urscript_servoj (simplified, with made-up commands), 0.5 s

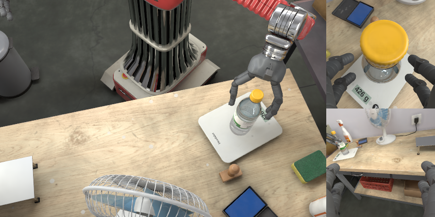R joints 58 23 -15 118 86 -82 91, 510 -32 251, 21 92 -33, 93 -29 -21, 126, tips 18 -74 147, 18 74 147, -18 74 147, -18 -74 147. L joints -37 51 90 128 -102 98 -76, 290 619 149, 56 20 -80, 34 -94 0, 86, tips 18 51 146, 18 -51 146, -18 -51 147, -18 51 147. Torso joints 284. Camera 739 707 940, -32 -30 -90, -68 73 0
right: servoj([1.0204, 0.3957, -0.2626, 2.0637, 1.5022, -1.4266, 1.5857])
right: rq_move(0)
right: set_thumb([0.018, -0.074, 0.147])
right: set_index([0.018, 0.074, 0.147])
right: set_middle([-0.018, 0.074, 0.147])
right: set_ring([-0.018, -0.074, 0.147])
left: servoj([-0.6429, 0.8941, 1.5788, 2.2377, -1.7728, 1.7149, -1.3256])
left: rq_move(81)
left: set_thumb([0.018, 0.051, 0.146])
left: set_index([0.018, -0.051, 0.146])
left: set_middle([-0.018, -0.051, 0.147])
left: set_ring([-0.018, 0.051, 0.147])
set_torso([0.284])

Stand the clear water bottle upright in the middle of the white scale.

left: servoj([-0.7159, 0.8946, 1.8376, 2.2744, -1.6308, 1.7740, -1.3074])
left: rq_move(80)
left: set_ring([-0.018, 0.051, 0.146])
